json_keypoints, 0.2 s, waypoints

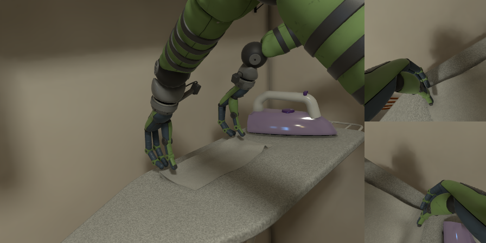R 711 -163 917, -19 0 -98, 98 1 -19, 24, tips 15 21 147, 23 60 143, 7 61 144. L 709 144 917, -19 0 -98, -98 -1 19, 24, tips 15 -21 147, 23 -61 143, 6 -61 144. Camera 132 641 1227, 69 -67 -26, -71 -70 -8
{"right": {"points": [733.5, -162.7, 1034.4, 689.3, -163.2, 920.7, 732.6, -162.7, 912.4], "thumb": [15.3, 21.5, 146.6], "index": [23.0, 60.2, 143.4], "middle": [6.5, 60.8, 143.6]}, "left": {"points": [731.3, 144.3, 1034.8, 687.0, 143.9, 921.1, 730.6, 144.3, 912.7], "thumb": [14.8, -21.3, 146.8], "index": [23.0, -60.7, 143.4], "middle": [6.1, -60.6, 144.0]}}

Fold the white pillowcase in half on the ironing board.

{"right": {"points": [733.4, -163.2, 1068.3, 695.5, -163.3, 952.4, 739.0, -162.8, 946.5], "thumb": [15.2, 21.7, 146.6], "index": [23.1, 60.1, 143.4], "middle": [6.6, 61.0, 143.6]}, "left": {"points": [730.5, 145.0, 1067.7, 692.4, 145.0, 951.8, 736.4, 145.4, 945.8], "thumb": [14.6, -21.2, 146.8], "index": [23.0, -60.8, 143.4], "middle": [6.1, -60.7, 144.3]}}
